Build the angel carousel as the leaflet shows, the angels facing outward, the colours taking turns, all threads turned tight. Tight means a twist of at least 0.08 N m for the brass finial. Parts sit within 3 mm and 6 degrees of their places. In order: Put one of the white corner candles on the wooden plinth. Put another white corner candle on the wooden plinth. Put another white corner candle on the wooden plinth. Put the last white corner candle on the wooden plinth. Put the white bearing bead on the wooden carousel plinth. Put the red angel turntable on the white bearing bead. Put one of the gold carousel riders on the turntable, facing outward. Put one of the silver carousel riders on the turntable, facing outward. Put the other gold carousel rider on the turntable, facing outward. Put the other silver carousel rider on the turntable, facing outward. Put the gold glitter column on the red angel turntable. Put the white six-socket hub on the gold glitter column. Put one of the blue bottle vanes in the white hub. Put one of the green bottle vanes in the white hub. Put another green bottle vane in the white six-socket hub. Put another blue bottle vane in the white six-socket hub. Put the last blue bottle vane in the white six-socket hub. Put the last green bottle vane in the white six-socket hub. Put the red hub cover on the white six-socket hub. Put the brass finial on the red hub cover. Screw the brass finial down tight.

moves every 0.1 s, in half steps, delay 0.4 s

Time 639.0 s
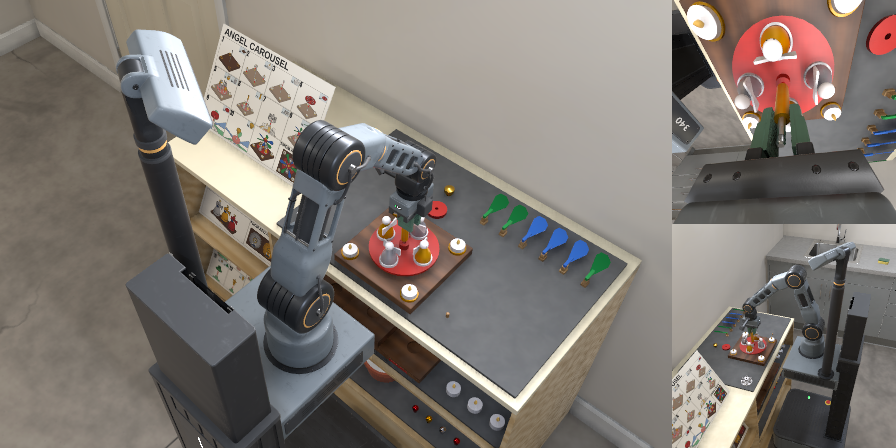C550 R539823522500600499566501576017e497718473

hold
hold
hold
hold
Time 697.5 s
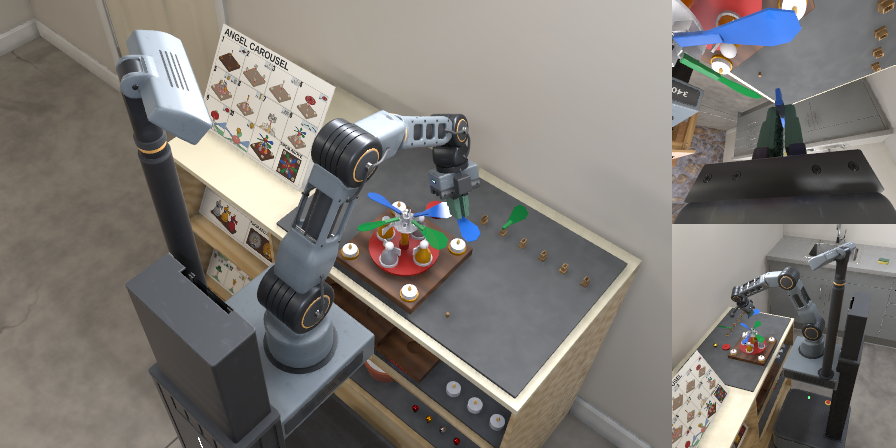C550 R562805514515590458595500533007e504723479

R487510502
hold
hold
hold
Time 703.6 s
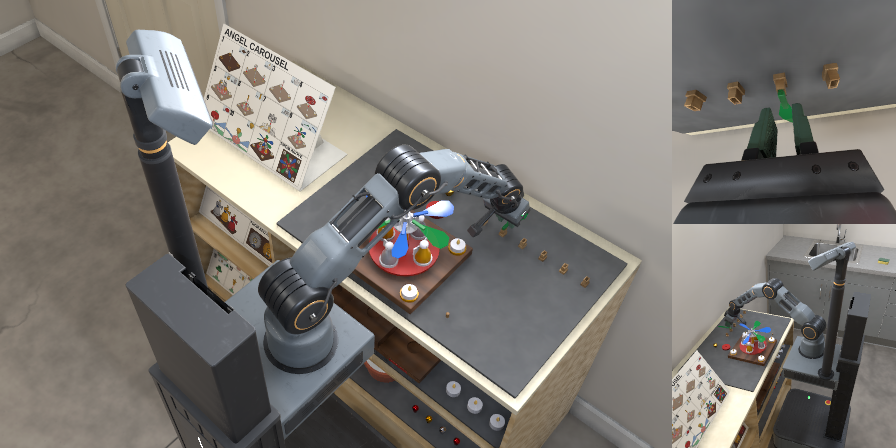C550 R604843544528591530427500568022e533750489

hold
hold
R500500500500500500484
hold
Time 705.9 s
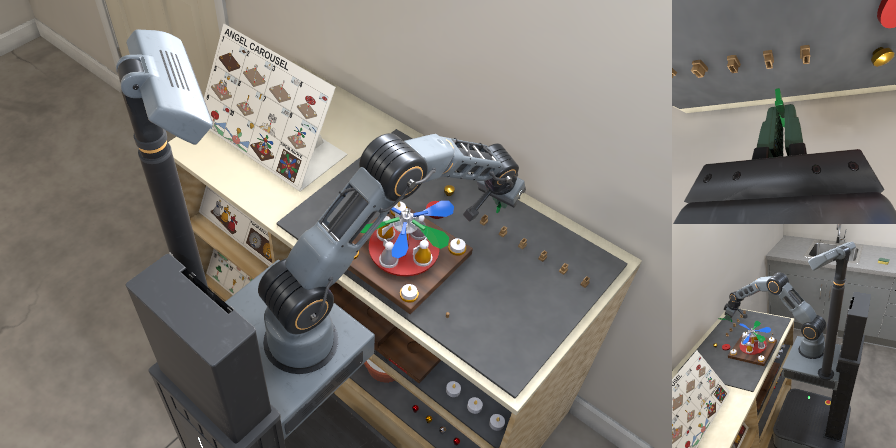C550 R597823544526591533421501561007e524737484

R376488479501476498500
R374502478500476500500
R377508477502478501500
R384512480502480501500
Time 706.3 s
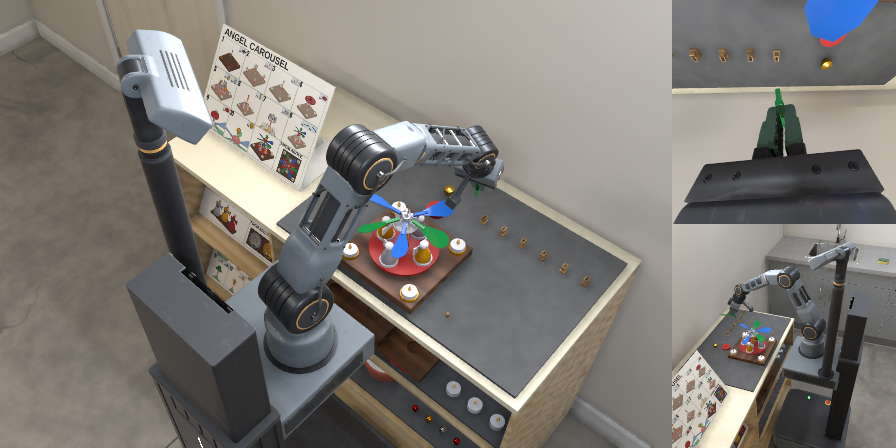C550 R579806541521590538412500547007e509723475

R399514481502482501500
R430518488501486503500
R462520493499490502500
R485514499
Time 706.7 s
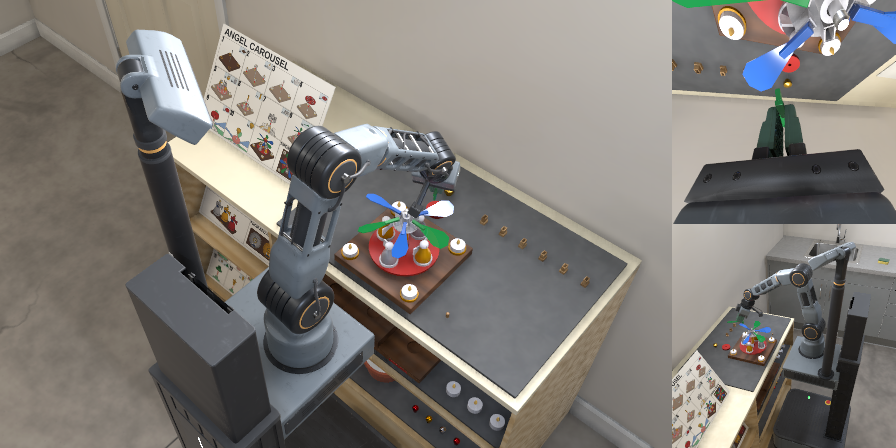C550 R553805536515589543405501532007e493716466

hold
hold
hold
hold
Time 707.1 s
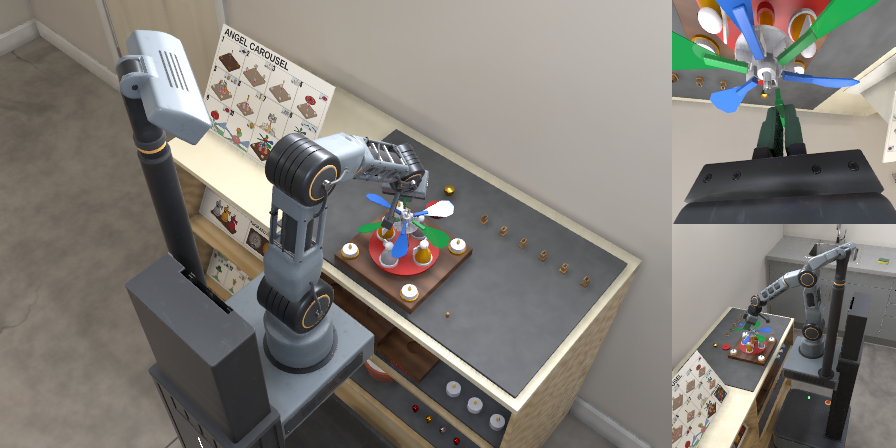C550 R538808534511589545403501522007e486714460

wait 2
R514504503501500503500
R523506506503498503500
R519508507501498503500
R508506503
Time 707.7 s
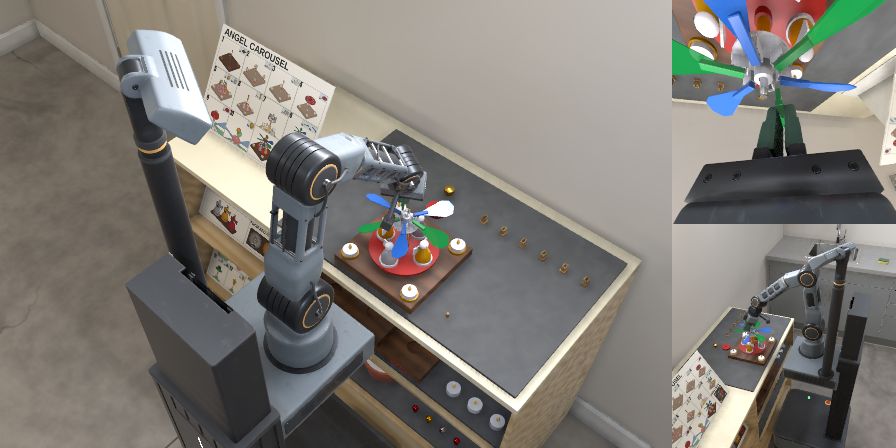C550 R537809534510589544402501522007e486714461

R500508500
R500510500
R500512500
R500510500
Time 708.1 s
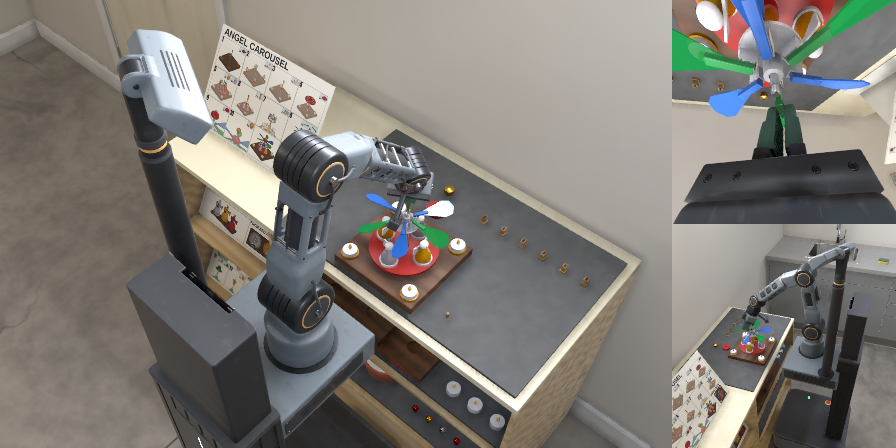C550 R540810535508589545402499521007e489715463

R500506500
hold
hold
R500508500
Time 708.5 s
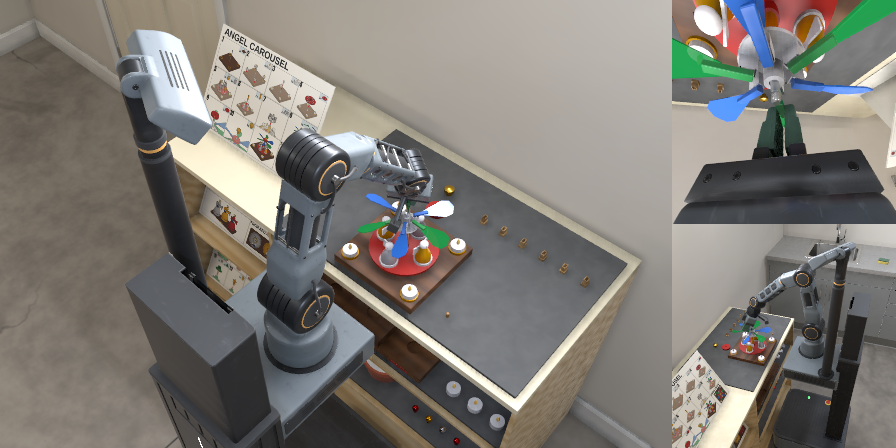C550 R540812535508589545402499521007e490715464

R500516500
hold
hold
hold
R501500498
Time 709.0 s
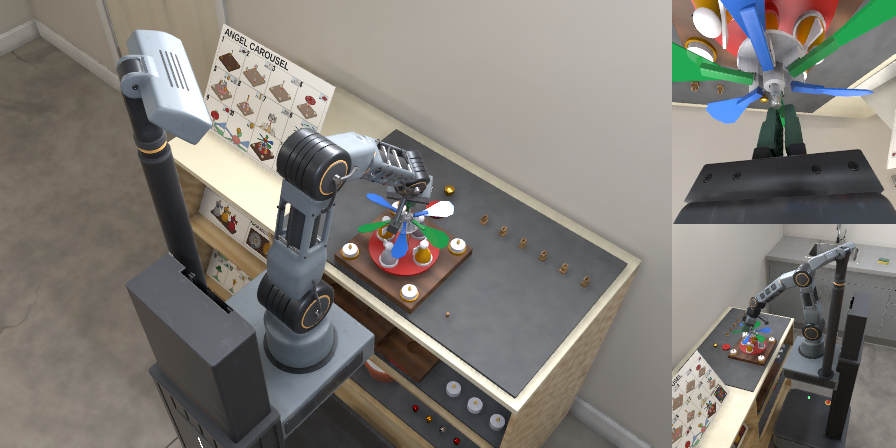C550 R540813535509589545402499521007e491715465

R501500498500500500508
R500500500
hold
hold
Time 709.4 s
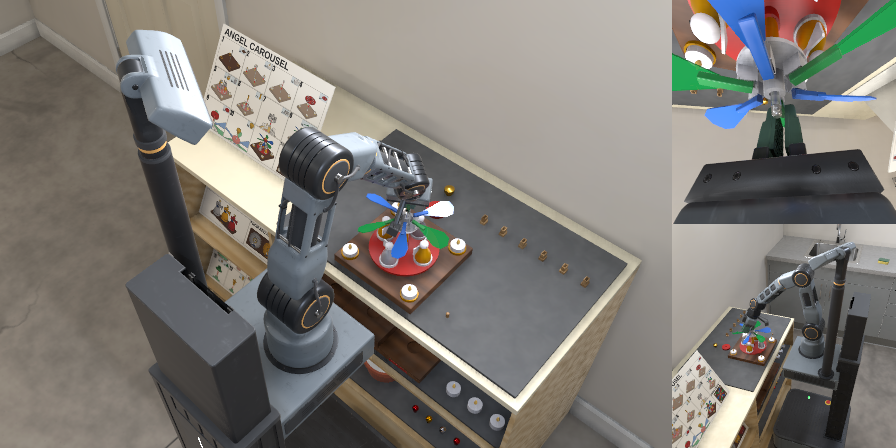C550 R540815535509589545402499521007e491716465

hold
hold
hold
hold
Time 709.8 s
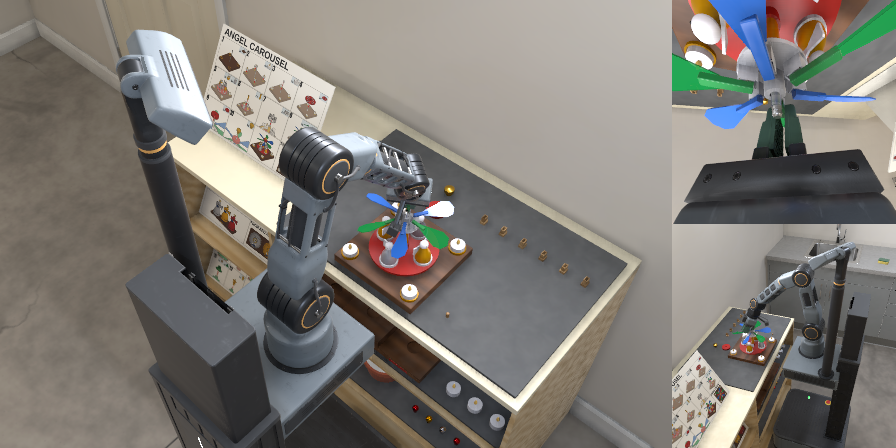C550 R540815535509589545402499521007e492716465

R497484503500502500540
R490468511499504502540
R466460535495510502540
R443466558490516503535
R425466579490522503500
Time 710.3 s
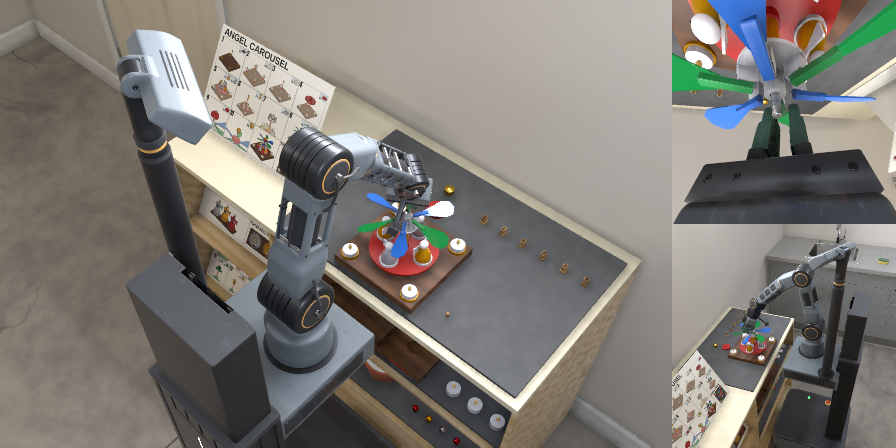C550 R540815535509589545402499521015e492716465

R418464586490524505500
R415462589490526505500
R419464590488526504500
R437468599487528506500
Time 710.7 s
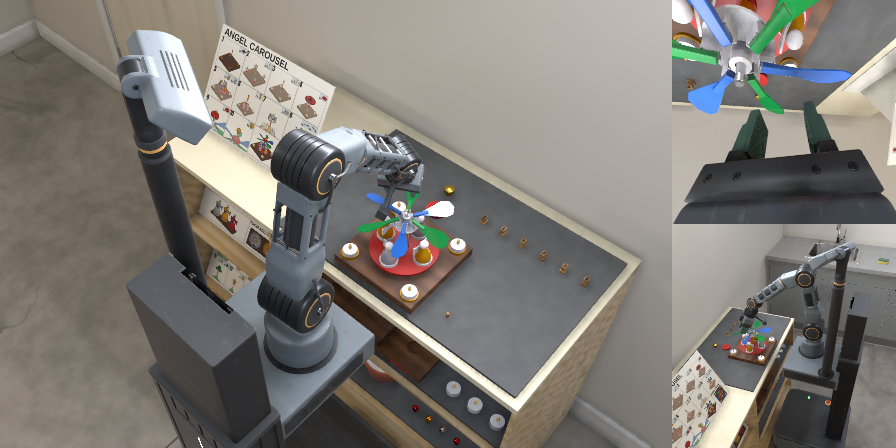C550 R534808541510590541404498527051e488715464

R465474609487530508500
R515492607488530509500
R556512592488530509500
R581546546490530509500
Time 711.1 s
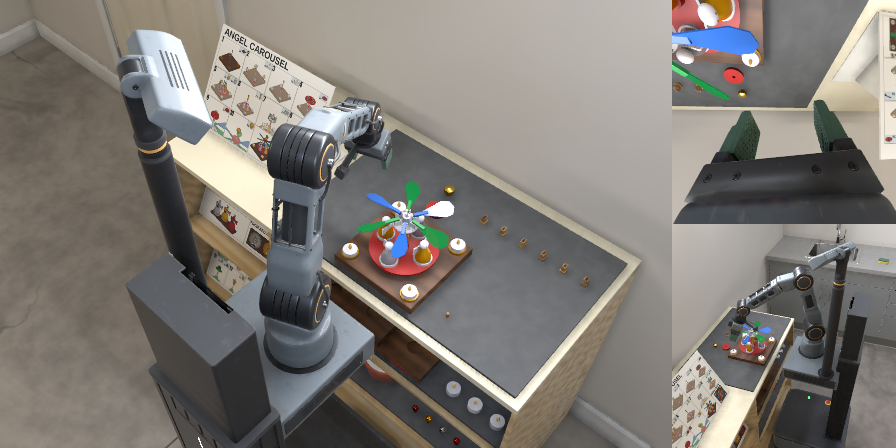C550 R516800559514594532410499544068e485716471

R587576501492530510500
R586592467494528511500
R583594453494526511500
R578596447494524511500
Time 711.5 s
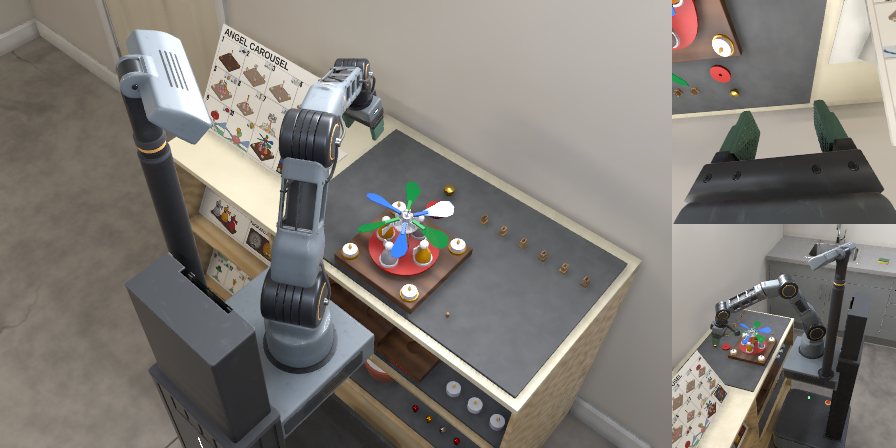C550 R517798581515597519422500562068e489726492

R576596449492524510500
R576596449492526510500
R575594450493526508500
R570586453493522508500
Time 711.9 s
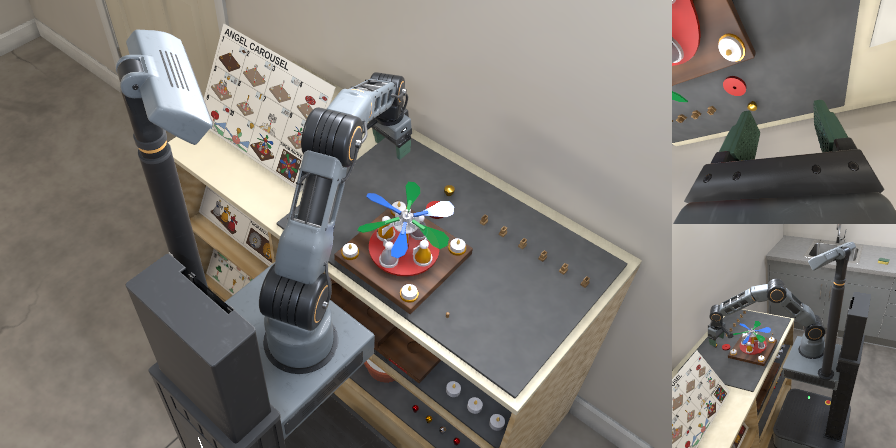C550 R534815577510599511436498577068e499733500

R561576460493520508500
R538562476496514505500
R517544487499508502500
R506522496500504500500
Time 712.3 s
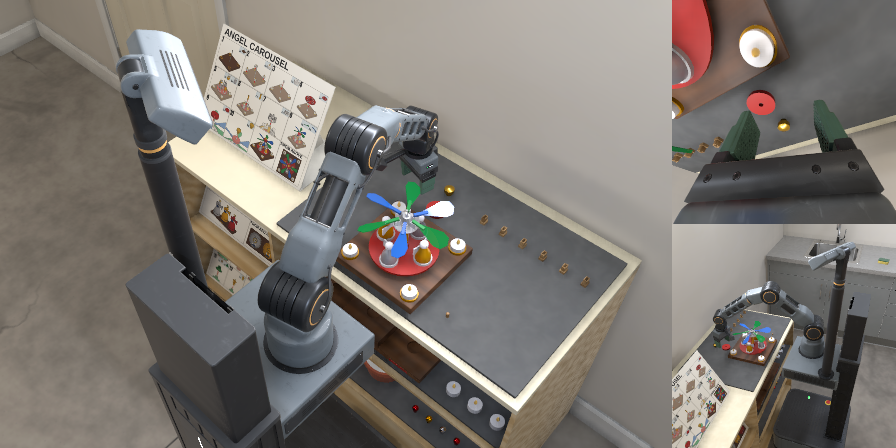C550 R550835567504600504451499587068e510742503

hold
hold
hold
hold
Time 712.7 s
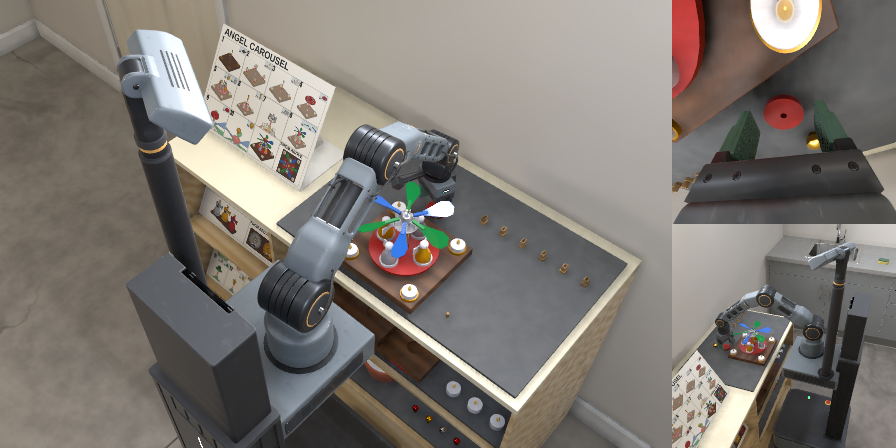C550 R559849561500600500460500592068e518750505

R509508505
R516516508499498502500
R515522505
R508522503
R504514501
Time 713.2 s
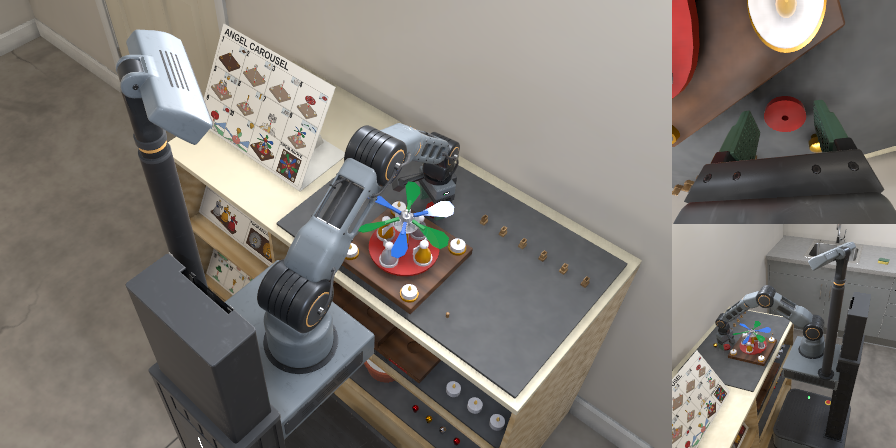C550 R559850561500600500461500592068e518750505

hold
hold
R498500499500500500481
hold
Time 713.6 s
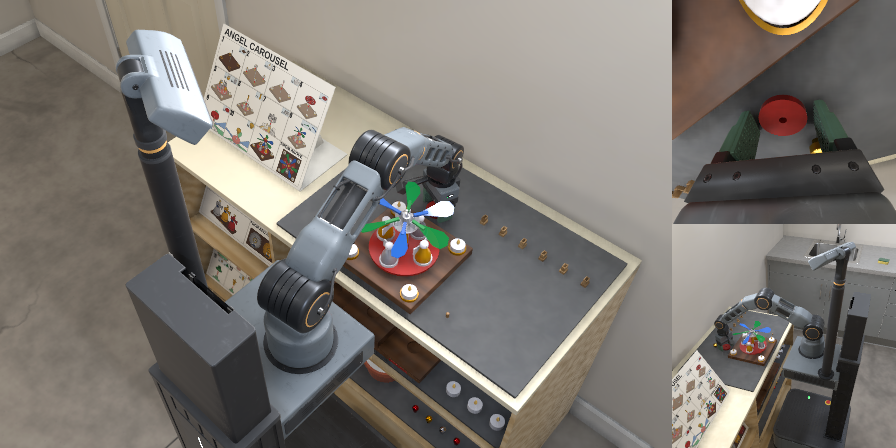C550 R562854562500600500460500592068e520755507

R500500500
hold
hold
hold
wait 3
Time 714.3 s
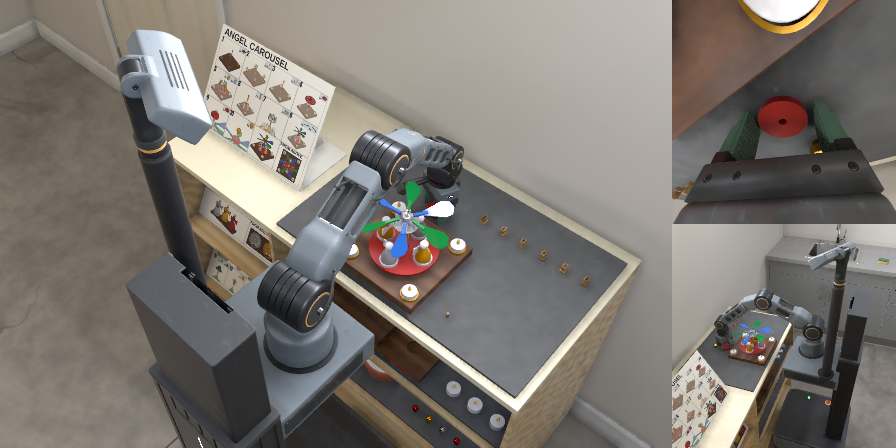C550 R562854562500600500460500592068e521755507

hold
R500500500500500500495
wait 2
R500484500
R497468501
R487454506
R474448514
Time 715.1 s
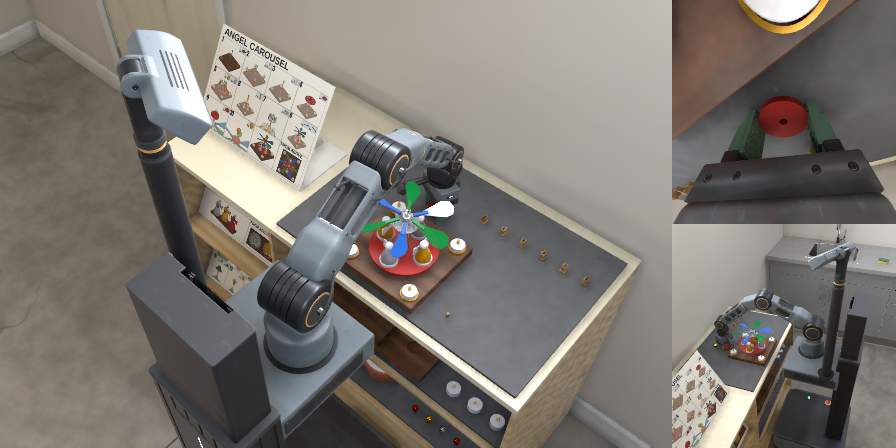C550 R562854562500600500460500592053e521755507

R455434524
R439422533
R427412538
R423410536
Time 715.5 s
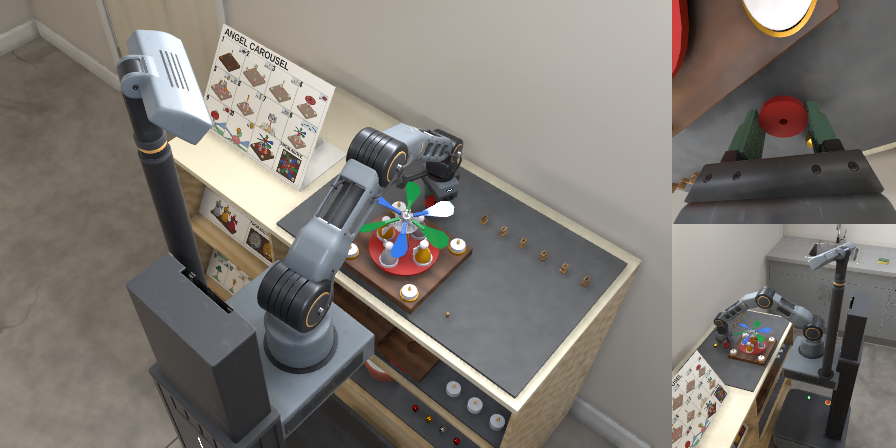C550 R560847563500600500460500592053e519752506

R419412524
R416420504
R419444460
R429470419
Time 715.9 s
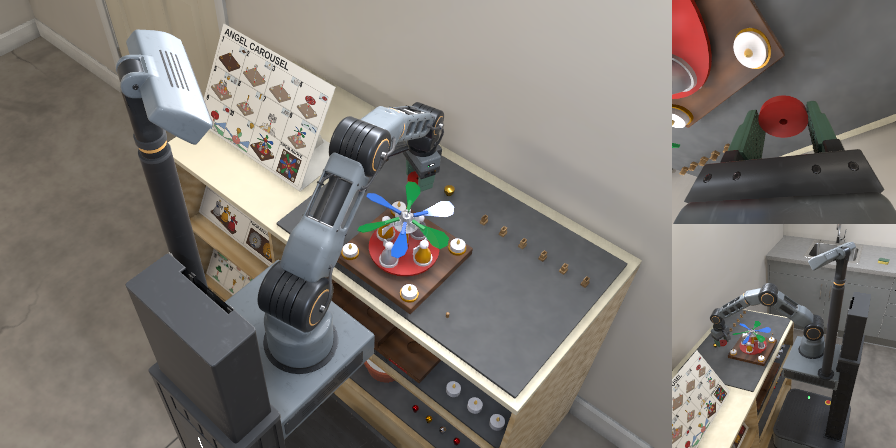C550 R547831570500600500460500592053e511744505

R460480392
R494474385
R533466389
R558462398
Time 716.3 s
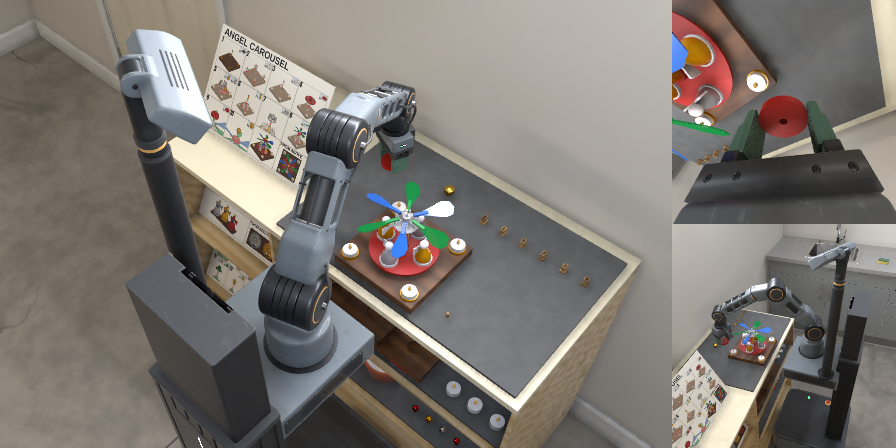C550 R530817566500600500460500592053e500733498

R565464408
R557470423
R540486446
R523504470
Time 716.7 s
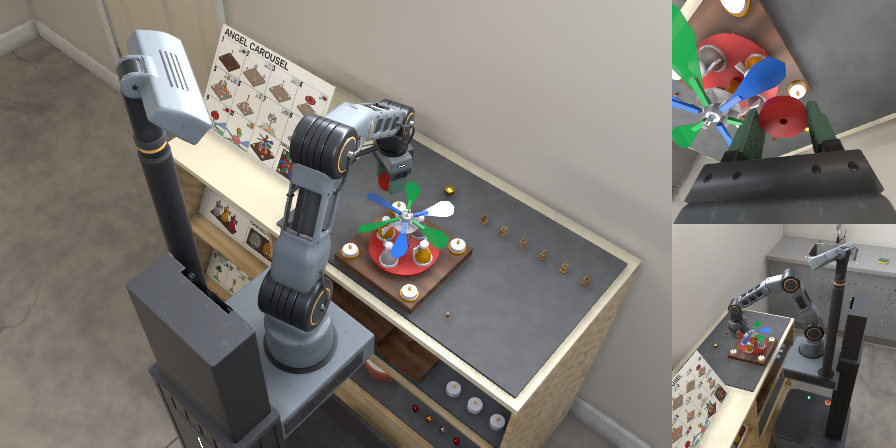C550 R531811544499600501460499592053e494721481

R510510489
hold
hold
R503500499
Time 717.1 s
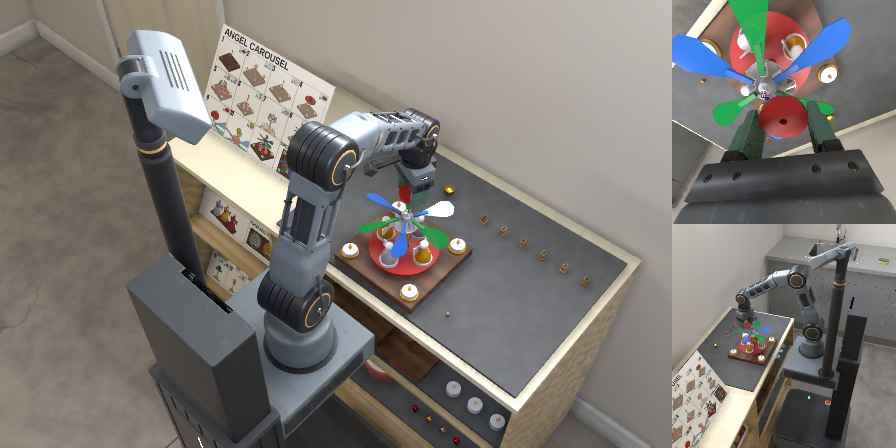C550 R541806530499600500460499592053e494718471

hold
hold
hold
R493504489
R485508478
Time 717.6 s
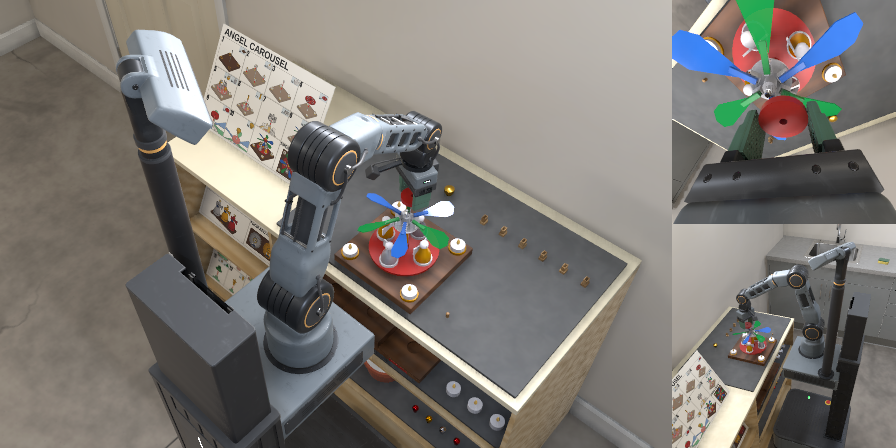C550 R542807529500600500460500592053e495718471

R482508472
R483508475
R490508486499502502500
R498508495
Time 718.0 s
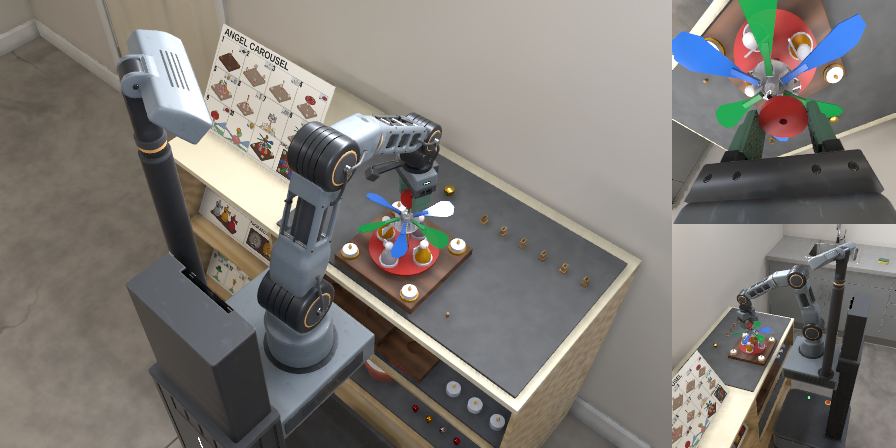C550 R541808528500600500460500592053e494717471

R500508500
R500508500
R500508500
R500508500
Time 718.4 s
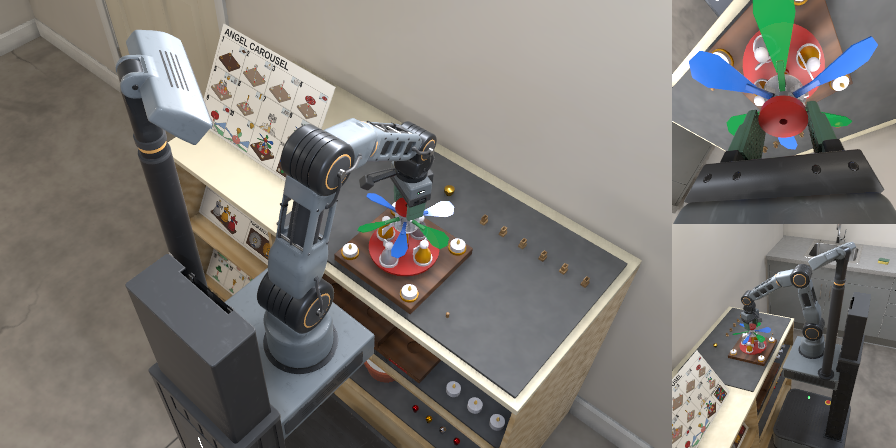C550 R538809524499600500461500592053e492716468

R500506500
hold
hold
R500504500
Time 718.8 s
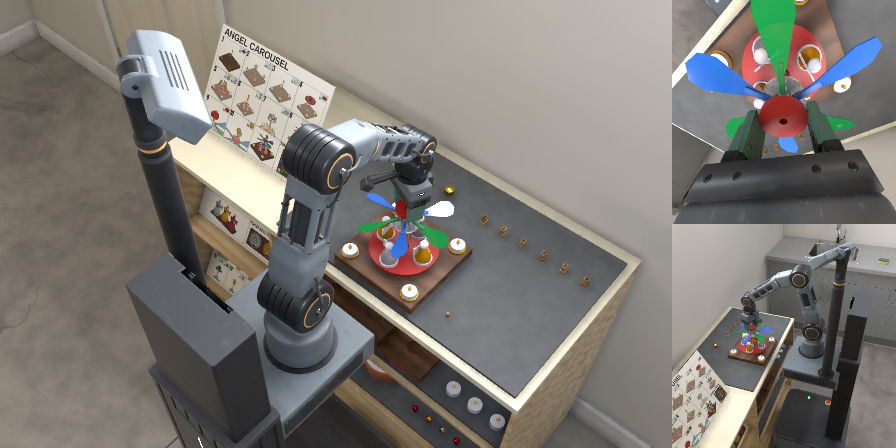C550 R538811524499600500461500592053e493717469

R500508500
R500510500
R500508500
hold
R500502500
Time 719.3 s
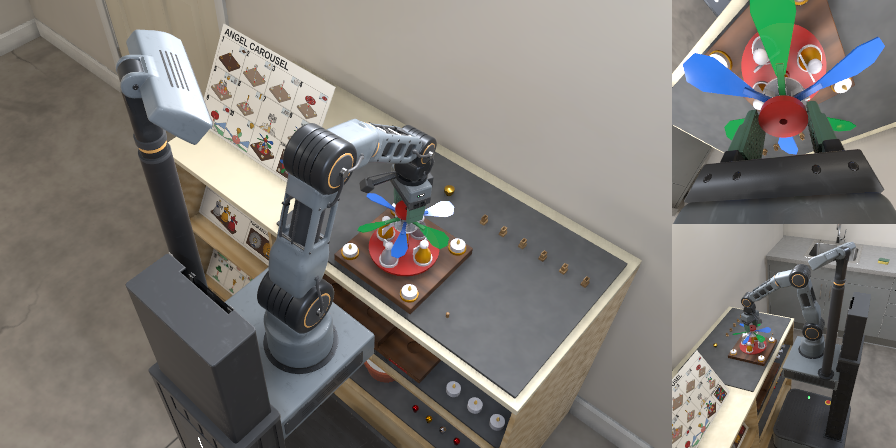C550 R538812524499600500461500592053e493717469

hold
hold
R500506500
R500514500
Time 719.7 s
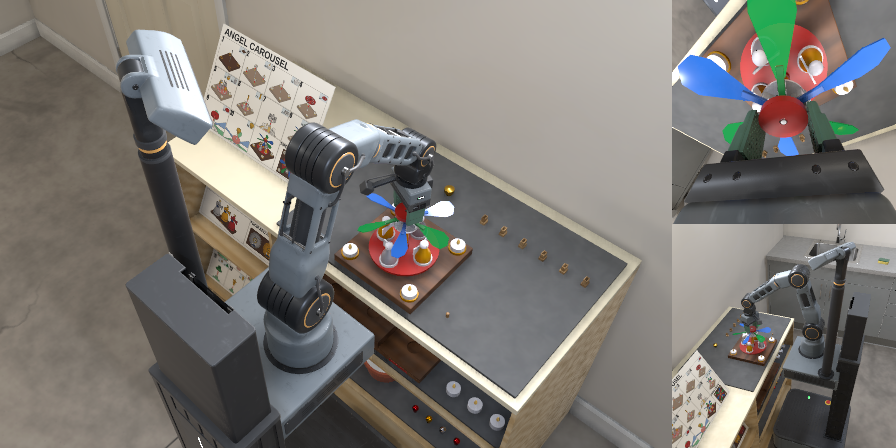C550 R538814524499600500461500592053e494717470

hold
hold
hold
R500500500500500500510
hold
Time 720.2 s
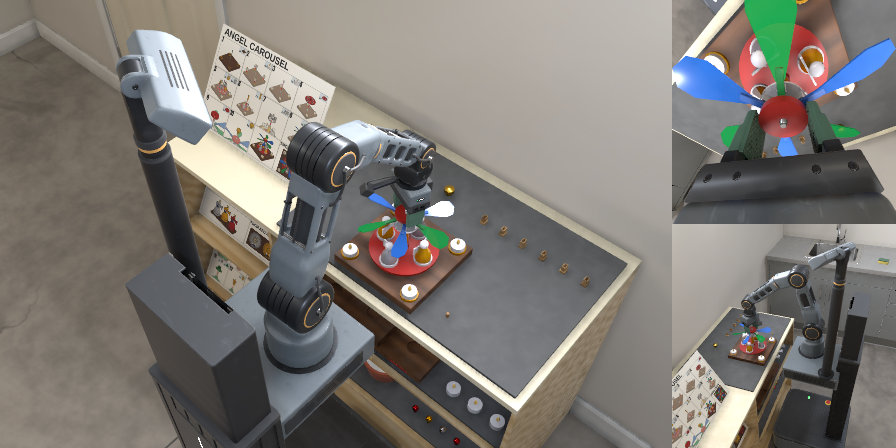C550 R538815524499600500461500592053e494717470

hold
hold
hold
hold
R502480501
